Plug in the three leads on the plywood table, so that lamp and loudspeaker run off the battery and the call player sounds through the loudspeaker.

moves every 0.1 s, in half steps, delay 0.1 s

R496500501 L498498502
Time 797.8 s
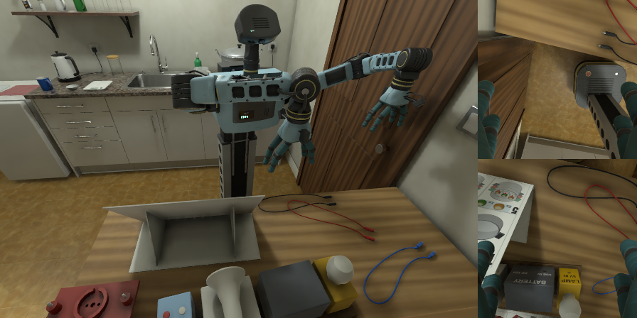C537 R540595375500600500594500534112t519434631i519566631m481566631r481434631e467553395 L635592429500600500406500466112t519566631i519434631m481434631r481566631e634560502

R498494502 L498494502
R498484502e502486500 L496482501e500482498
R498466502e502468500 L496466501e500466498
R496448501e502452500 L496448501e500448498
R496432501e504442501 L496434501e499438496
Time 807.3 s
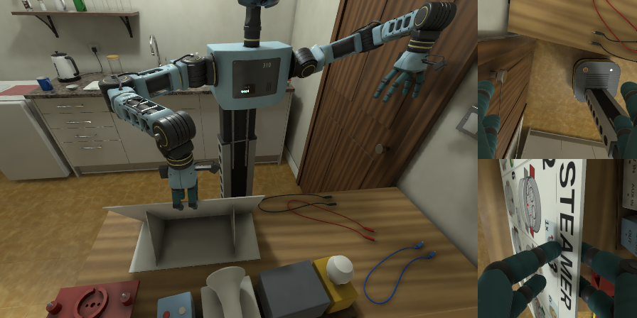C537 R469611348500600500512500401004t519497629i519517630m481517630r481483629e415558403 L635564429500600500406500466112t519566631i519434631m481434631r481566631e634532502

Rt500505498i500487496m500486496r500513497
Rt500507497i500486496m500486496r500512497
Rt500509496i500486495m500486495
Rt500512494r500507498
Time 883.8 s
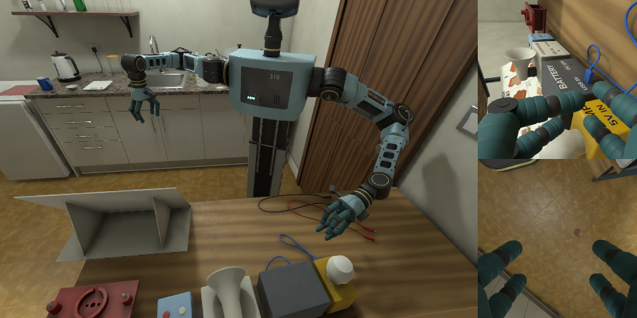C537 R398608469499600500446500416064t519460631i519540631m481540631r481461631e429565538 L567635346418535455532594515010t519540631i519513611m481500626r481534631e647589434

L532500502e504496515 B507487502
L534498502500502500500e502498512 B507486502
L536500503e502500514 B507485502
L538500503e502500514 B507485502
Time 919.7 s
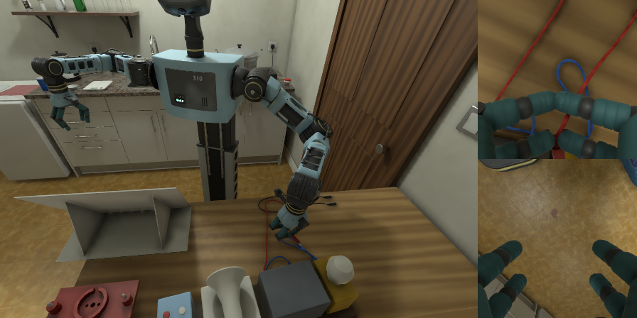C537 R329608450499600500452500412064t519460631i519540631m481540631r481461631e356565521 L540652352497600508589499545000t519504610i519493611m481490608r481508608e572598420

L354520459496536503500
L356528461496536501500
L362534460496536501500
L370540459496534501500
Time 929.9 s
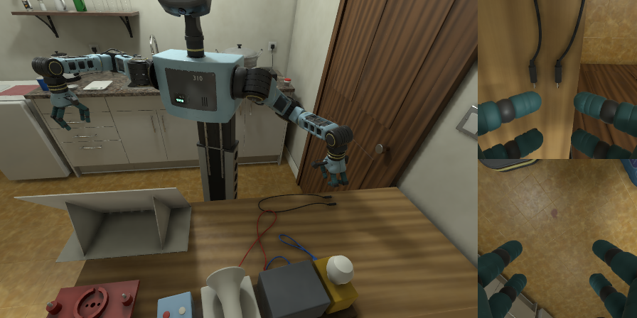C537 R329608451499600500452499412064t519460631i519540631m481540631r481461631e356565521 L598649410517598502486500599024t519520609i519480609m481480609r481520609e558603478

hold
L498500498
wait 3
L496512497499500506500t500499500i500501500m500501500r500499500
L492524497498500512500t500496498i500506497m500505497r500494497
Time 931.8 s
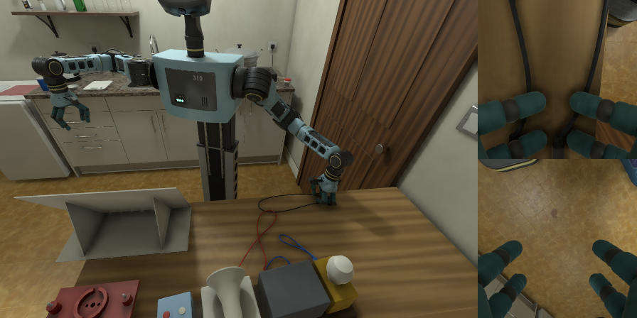C537 R329608451499600500452499412064t519460631i519540631m481540631r481461631e356565521 L590675409486599498486500599017t519517609i519484609m481484608r481516608e555610472

Lr500501501
L500506500
Lm500499502
Lr500502502
Lt500495500i500505500m500504502r500497502
hold
Lt500495500m500504501r500496501
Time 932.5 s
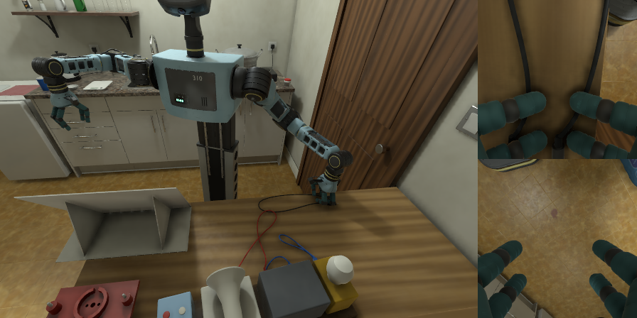C537 R329609451499600500452499412064t519460631i519540631m481540631r481461631e356565521 L590675409486599498486500599016t519516609i519484609m481484608r481516608e555610472

Lt500495500i500505500m500504501r500496501
Lt500495500i500505500m500504501r500496501
Lt500495500i500505500m500504501r500496501
Lt500495499i500505500m500499501r500496501
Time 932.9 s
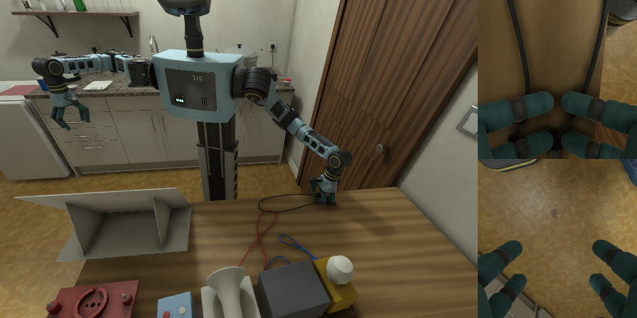C537 R329609451499600500452499412064t519460631i519540631m481540631r481461631e356565521 L590675409486599498486500599003t519510609i519490609m481490608r481511608e555610472

Lt500495500i500505500r500496501
Lt500495500i500505500m500498501r500501501
Lt500495500i500505500
Lt500495499i500506499
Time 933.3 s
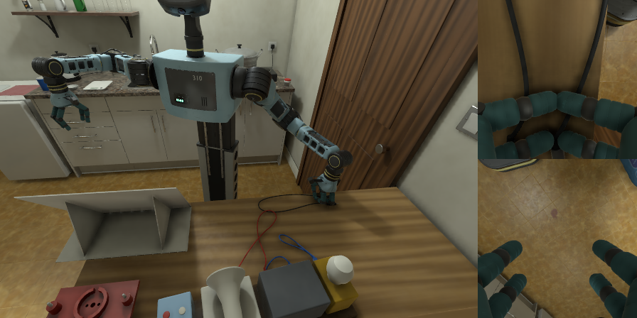C537 R329609451499600500452499412064t519460631i519540631m481540631r481461631e356565521 L590675409486599498486500599000t519505610i519493610m481489608r481508608e555610472

Lt500497498i500503497m500500501r500499501
Lt500496495i500506494m500503499r500496499
Lt500494494i500509492m500505498r500493498
Lm500506497r500493497
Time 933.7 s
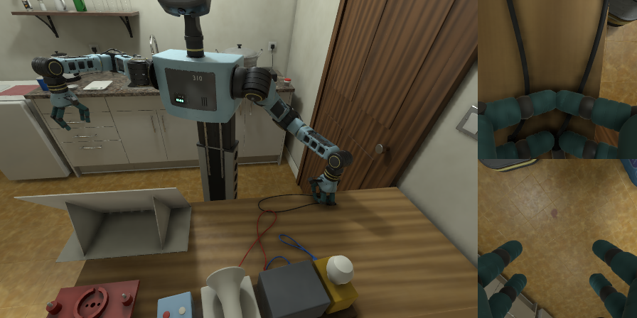C537 R329609451499600500452499412064t519460631i519540631m481540631r481461631e356565521 L590675409486599498486500599000t519505611i519493611m481490607r481509608e555610472

hold
L500500498t500495497i500507495m500504499r500496499
L500496498t500496497m500503499r500497499
L500486498
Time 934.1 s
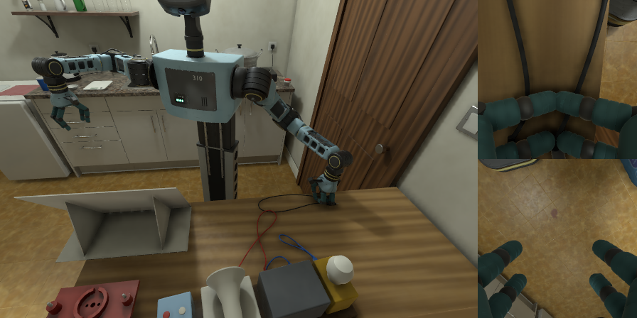C537 R329609451499600500452499412064t519460631i519540631m481540631r481461631e356565521 L590675409486599498486500599000t519504610i519493610m481490607r481507607e555610472

L500472500i500507496m500503499
L500464500
L500464500
L500474500
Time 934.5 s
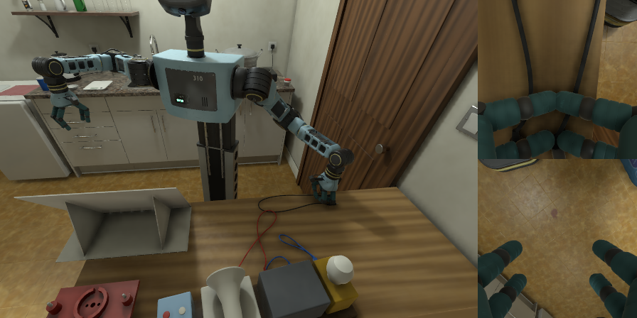C537 R329608451499600500452499412064t519460631i519540631m481540631r481461631e356565521 L590672409486599498486500599000t519504610i519493611m481490608r481508608e555609472

hold
hold
hold
hold
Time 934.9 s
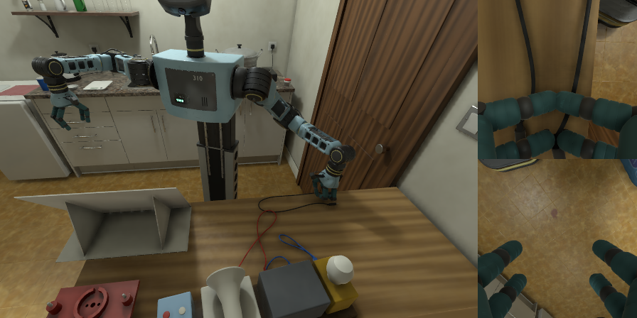C537 R329608451499600500452499412064t519460631i519540631m481540631r481461631e356565521 L590669409486599498486500599000t519504610i519493611m481490608r481508609e556609473

L501492496500502500500
L499482490500504500500
L497464475500510500500
L496446457500516500500
L493428434500526498500
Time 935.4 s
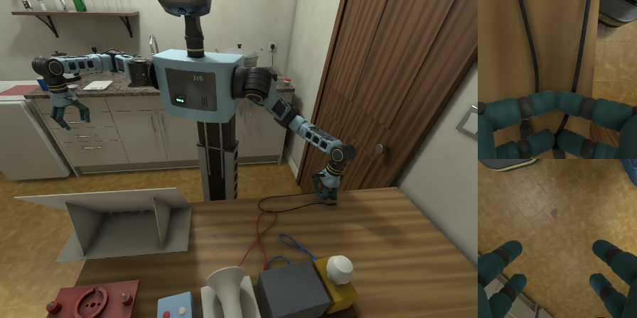C537 R329608451499600500452499412064t519460631i519540631m481540631r481461631e356565521 L590667408486599498488500599000t519504610i519493611m481490608r481508609e557608472

L489416414500534498500
L479414400500540498500
L466416391498544498500e571460423
L449426384498546498500e568456416
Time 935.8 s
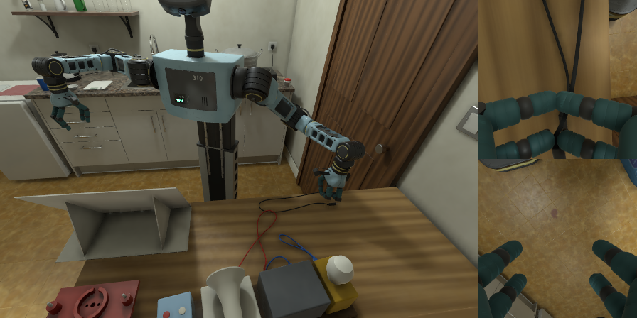C537 R329608451499600500452499412064t519460631i519540631m481540631r481461631e356565521 L589655396487599501503500600000t519504610i519493611m481490608r481508609e564606465

L435436384498546498500e568444412
L420448387498546498500e561440405
L410456389498546498500
L397466398498546500500
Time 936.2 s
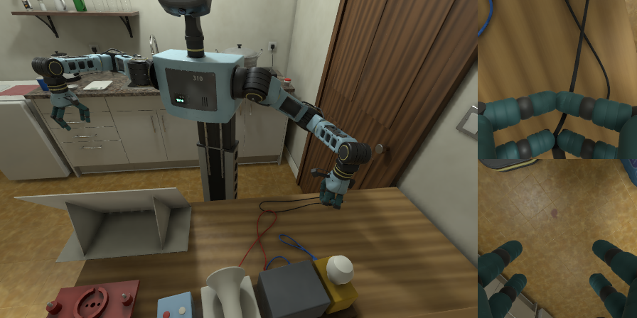C537 R329608451499600500452500412064t519460631i519540631m481540631r481461631e356565521 L580644379489599503527500596000t519504610i519493611m481490608r481508609e575598452

L388474404498546500500
L376484417496546499500
L369490426496546499500
L363498436496546499500
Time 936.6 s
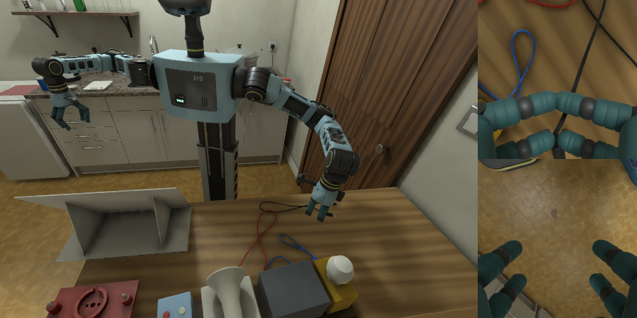C537 R329608450499600500452500412064t519460631i519540631m481540631r481461631e356565521 L563640363492599506550499586000t519504610i519493611m481490608r481508609e580591435

L364502444496544501500e492448394
L367510452496542501500e472490404
L364516458496542501500e449544415
L358522461496544501500
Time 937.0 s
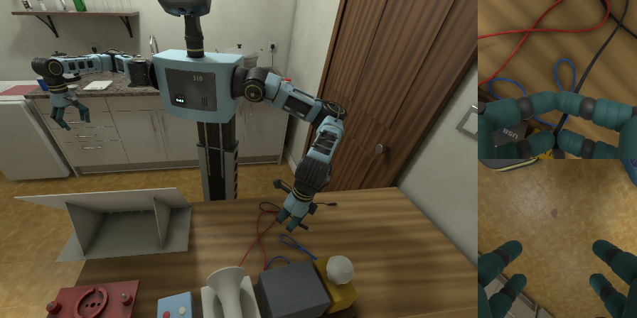C537 R329608450499600500452500412064t519460631i519540631m481540631r481461631e356564521 L543640354494600507570499572000t519504610i519493611m481490608r481508609e579583418

L352528462496548501500
L347532464494548501500
L349538466494548499500
L351546466494548499500
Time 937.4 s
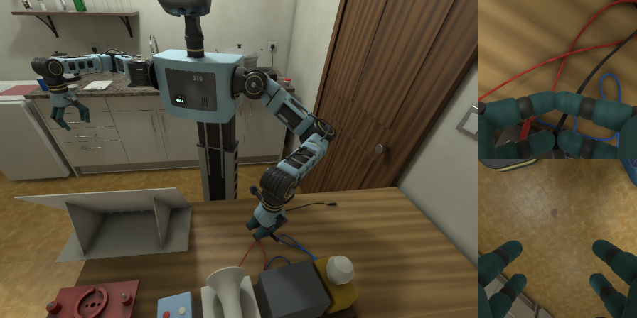C537 R329608450499600500452500412064t519460631i519540631m481540631r481461631e356565521 L521645348496600507584500554000t519504610i519493611m481490608r481508609e567595406

L357554467494548501500
L365560466496546501500
L373566465496544501500
L392564462496538501500
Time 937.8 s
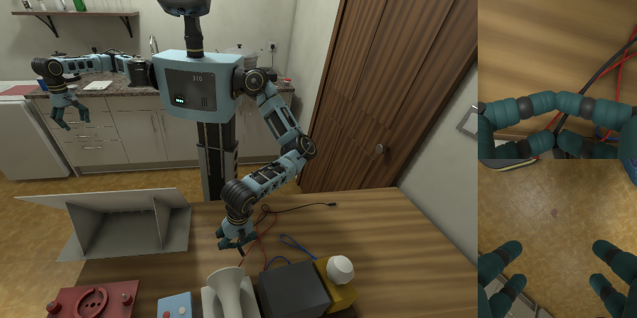C537 R329609450499600500452500412064t519460631i519540631m481540631r481461631e356565521 L500653342498600506595500531000t519504610i519493611m481490608r481508609e551603396

L415560458494532501500
L445550458494522501500
L471540460496514501500
L488528466
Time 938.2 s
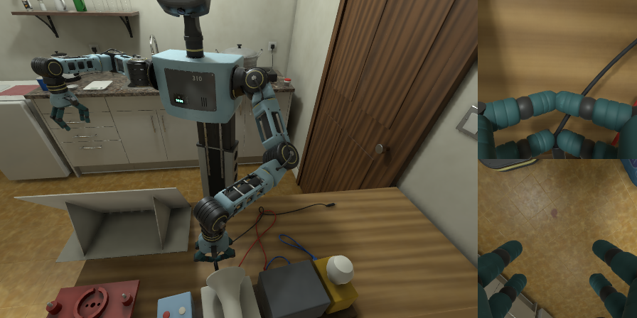C537 R329609450499600500452500412064t519460631i519540631m481540631r481461631e356565521 L485662335499600506599500513000t519504610i519493611m481490608r481508609e536605390

L499518474
L502510484
hold
L502502498498500500500
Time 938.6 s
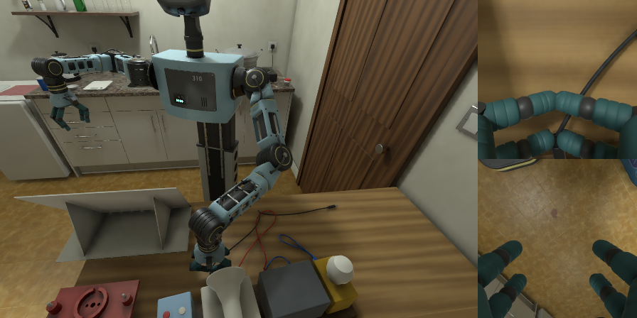C537 R329609450499600500452500412064t519460631i519540631m481540631r481461631e356565522 L484666331499600505599501510000t519504610i519493611m481490608r481508609e532605388

hold
hold
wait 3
L504498503
hold
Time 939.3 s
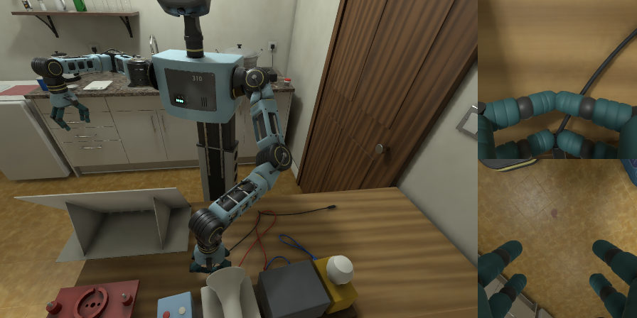C537 R329609450499600500452500412064t519460631i519540631m481540631r481461631e356565521 L484666330499600504599501510000t519504610i519493611m481490608r481508609e531605388

hold
L502498502
L502498502
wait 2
L503500496
L503500492
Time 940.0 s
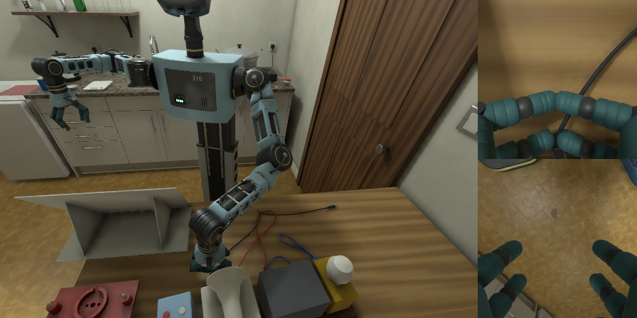C537 R329609450499600500452500412064t519460631i519540631m481540631r481461631e356565521 L484666330499600504599501510000t519504610i519493611m481490608r481508609e532605388

L504500484
L507500481
L507498479
L506498483
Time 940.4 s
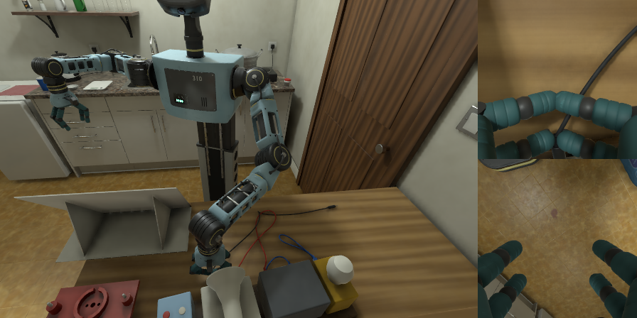C537 R329609450499600500452500412064t519460631i519540631m481540631r481461631e356565521 L484666328499600504599501510000t519504610i519493611m481490608r481508609e530604387

L504496486
L503496492
hold
L504498499
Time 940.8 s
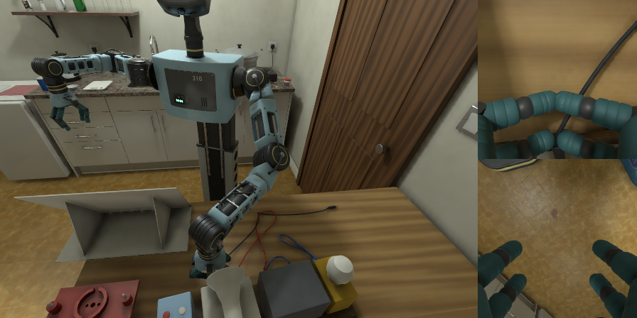C537 R329609450499600500452500412064t519460631i519540631m481540631r481461631e356565522 L484666326499600504599501510000t519504610i519493611m481490608r481507609e529603386

hold
hold
Li500507495
Lt500495496i500508494m500502498
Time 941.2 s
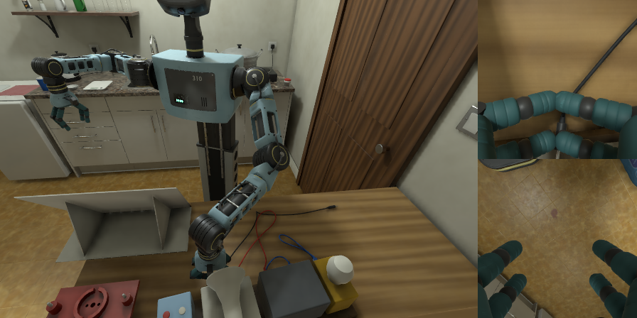C537 R329609450499600500452500412064t519460631i519540631m481540631r481461631e356565521 L485666326499600504599501510000t519504610i519493611m481492608r481506607e529603386

Lm500503498r500497498
Lt500497498i500506496m500501500r500499500
Lm500502501r500498501
hold
Lt500497497m500502501
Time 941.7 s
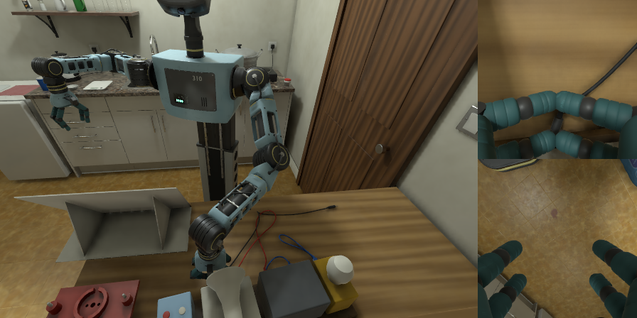C537 R329609450499600500452500412064t519460631i519540631m481540631r481461631e356565522 L485666326499600504599501510000t519505610i519493610m481492609r481505609e529603386

Lm500502501r500498501
hold
Lm500502501r500498501
Lm500502501r500498501
hold
Lm500502501r500498501
hold
Lm500502501r500498501
hold
Lm500502501r500498501
hold
Lm500502501r500498501
L502498502498502500500m500504503r500499504
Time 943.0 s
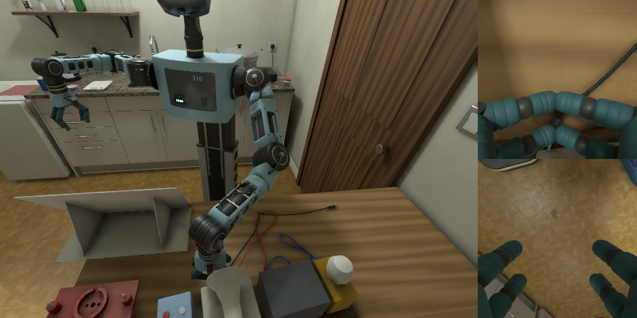C537 R329609450499600500452500412064t519460631i519540631m481540631r481461631e356565521 L485666326499600504599501510000t519505610i519494610m481492615r481505615e529603386

L502496502494504501500m500504503
L501492504488510500500m500503503r500500504
L503490506480516501500m500500504r500502504
L505490507474522501500m500498504r500502504
